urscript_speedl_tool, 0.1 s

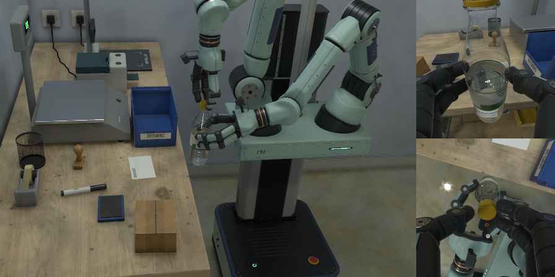R 34 697 1360, 0 100 0, -37 0 93, 32, tips 0 -28 176, 15 25 178, -15 26 178. L 28 819 1360, -94 31 -10, -11 0 99, 53, tips 0 41 176, 15 -34 178, -15 -35 178. Camera 965, 3 52 85, 100 -6 0

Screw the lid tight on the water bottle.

speedl(in_tool([0.000, 0.000, 0.000, 0.00, 0.00, 0.00]), a=5) # right
rq_move(215) # right
set_thumb([0.000, 0.013, 0.000]) # right
set_index([0.000, -0.016, 0.000]) # right
set_middle([0.000, -0.016, 0.000]) # right
speedl(in_tool([0.000, 0.000, 0.000, 0.00, 0.00, 0.00]), a=5) # left
rq_move(191) # left
set_thumb([0.000, 0.000, 0.000]) # left
set_index([0.000, 0.000, 0.000]) # left
set_middle([0.000, 0.000, 0.000]) # left
